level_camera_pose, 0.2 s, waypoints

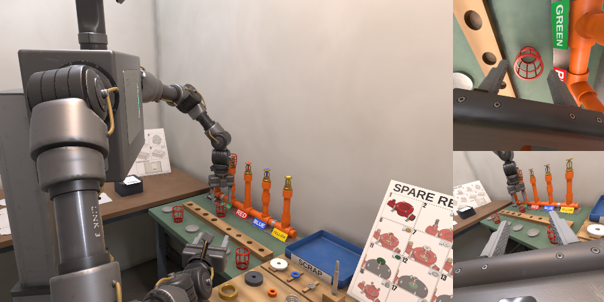R -36 483 836, 19 0 98, 98 0 -19, 66. L -21 599 1390, 0 100 0, 97 0 25, 68. Base. Camera 668, 0 25 97, 100 -1 0
R491621459519500598598500481066 L495650597500600500597500525068 B500500500

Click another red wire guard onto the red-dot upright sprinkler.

L495659597500600501597499525068
